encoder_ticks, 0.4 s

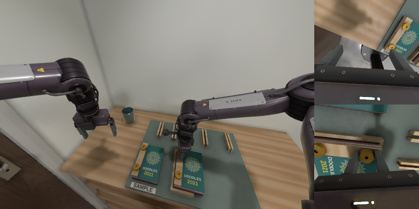R joints 113 35 -128 108 -61 10 -102, 455 -168 104, 0 0 -100, 99 -14 0, 37. L joints 133 37 -126 104 -74 30 151, 481 199 263, 0 0 -100, 0 -100 0, 110. Torso joints 830. Base. Camera 144 -9 658, 80 -9 -60, -11 -99 0
3328,2444,595,3280,1350,2161,887,37,3564,2468,611,3236,1202,2392,3763,110,830,0,0,2048

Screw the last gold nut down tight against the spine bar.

3369,2416,536,3286,1401,2184,324,32,3563,2468,611,3237,1202,2391,3764,110,831,0,0,2048
